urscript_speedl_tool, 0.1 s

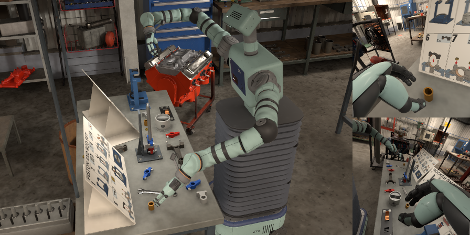R -118 737 1858, 44 88 -17, -37 0 -93, 25, tips 13 20 105, 20 58 105, 6 58 106. L -84 1006 1021, -52 82 24, 40 -1 91, 39, tips 13 -14 104, 20 -65 105, 5 -66 105. Base. Camera 1074, -1 53 85, 100 2 0

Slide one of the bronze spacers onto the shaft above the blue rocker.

speedl(in_tool([0.000, 0.000, 0.000, 0.00, 0.00, 0.00]), a=5) # right
rq_move(174) # right
set_thumb([0.000, 0.000, 0.000]) # right
set_index([0.000, 0.000, 0.000]) # right
set_middle([0.000, 0.000, 0.000]) # right
speedl(in_tool([0.003, 0.001, 0.012, 0.00, 0.00, 0.00]), a=5) # left
rq_move(133) # left
set_thumb([0.000, 0.000, 0.000]) # left
set_index([0.000, 0.000, 0.000]) # left
set_middle([0.000, 0.000, 0.000]) # left
set_base([0.000, 0.000, 0.00])
